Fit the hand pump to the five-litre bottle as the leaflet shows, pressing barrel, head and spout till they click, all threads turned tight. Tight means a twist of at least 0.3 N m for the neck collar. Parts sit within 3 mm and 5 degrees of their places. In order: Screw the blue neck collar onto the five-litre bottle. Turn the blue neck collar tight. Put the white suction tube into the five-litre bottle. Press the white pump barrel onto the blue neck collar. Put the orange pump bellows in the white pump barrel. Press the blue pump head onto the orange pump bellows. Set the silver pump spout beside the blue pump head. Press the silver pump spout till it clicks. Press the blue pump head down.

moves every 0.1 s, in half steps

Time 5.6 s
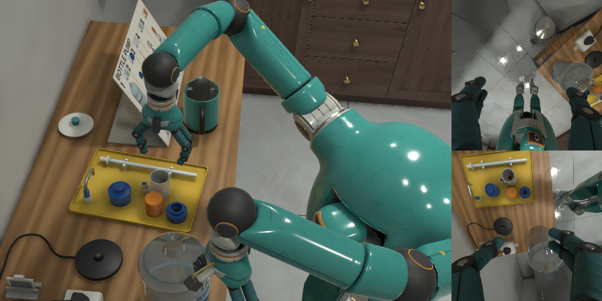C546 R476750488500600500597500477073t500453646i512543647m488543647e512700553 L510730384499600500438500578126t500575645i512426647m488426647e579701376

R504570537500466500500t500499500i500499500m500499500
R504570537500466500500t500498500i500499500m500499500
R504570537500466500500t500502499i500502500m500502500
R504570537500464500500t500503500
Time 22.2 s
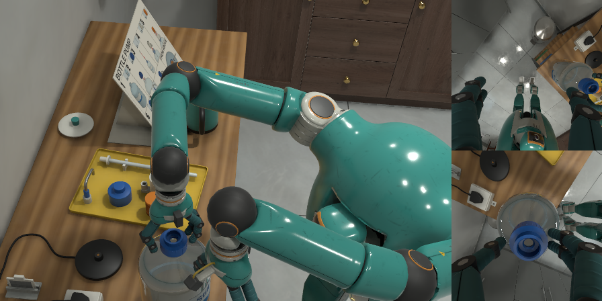C546 R483770441500600500590500544068t500457645i512542646m488542646e485721515 L510730384499600500438500578126t500575645i512426647m488426647e579701376

R500502500500398500500
R502500499500418500500
R502502499501442502500
R499500498501468502500
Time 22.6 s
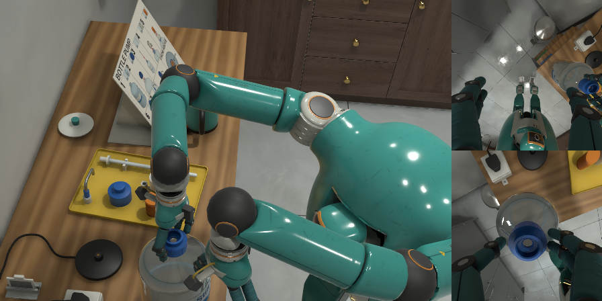C546 R484770441500600500538500592068t500457645i512542646m488542646e484723515 L510731384499600500438500578126t500575645i512426647m488426647e579701376

hold
hold
hold
R500502500t500505500i500495500m500495500
hold
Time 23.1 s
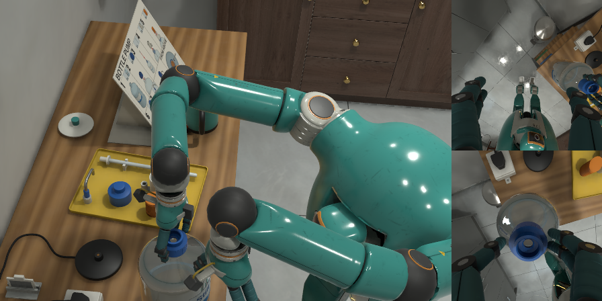C546 R484770441500600501534500594066t500458645i512541646m488541646e484723514 L510730385499600500438500578126t500575645i512426647m488426647e579701376

Rt500505500i500495500m500495500
Rt500505500i500495500m500495500
Rt500505500i500495500m500495500
R500502500500504500500t500505500i500495500m500500501
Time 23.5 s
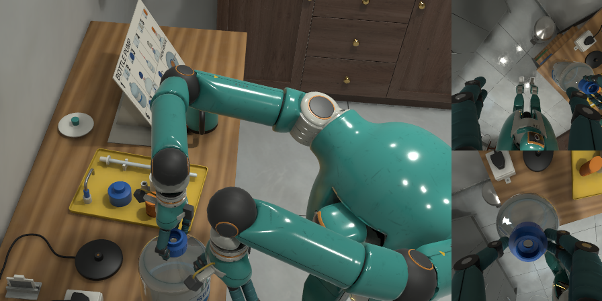C546 R484770441500600501534500594055t500464645i512536646m488536646e484723514 L510730385499600500438500578126t500575645i512426647m488426647e579701376

R500502500499524498500t500505500i500501500m500501500
R500502500499548498500t500511498i500492499m500491499e503492505
R498502501500574500500t500523494i500482496m500481496
R499500503500594500500t500531488i500473493m500473493
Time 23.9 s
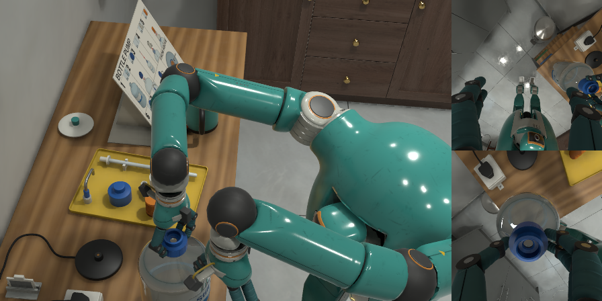C546 R484770441500600500564500577051t500467645i512535646m488535647e485722515 L510730384499600500438500578126t500575645i512426647m488426647e579701376

R499500503500602500500
R498500501500602500500t500532488i500473493m500473493e504486502
R498500501499602498500
R501500502499602498500i500472493
